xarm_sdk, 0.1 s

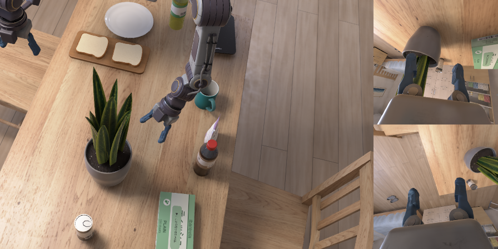R 396 -151 436, 0 0 -100, 0 100 0, 72. L 408 229 191, 38 -36 -85, 59 80 -7, 72. Camera 1075 287 1365, -52 3 -85, -18 97 15
right.set_servo_cartesian([396.3, -150.8, 435.8, 180.0, 0.0, 180.0])
right.set_gripper_position(850)
left.set_servo_cartesian([408.1, 229.2, 190.6, -175.0, 31.6, 146.2])
left.set_gripper_position(850)

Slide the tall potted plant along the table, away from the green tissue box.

right.set_servo_cartesian([396.3, -150.9, 435.7, 179.9, 0.0, 180.0])
left.set_servo_cartesian([413.4, 213.6, 122.6, -177.4, 39.7, 137.8])
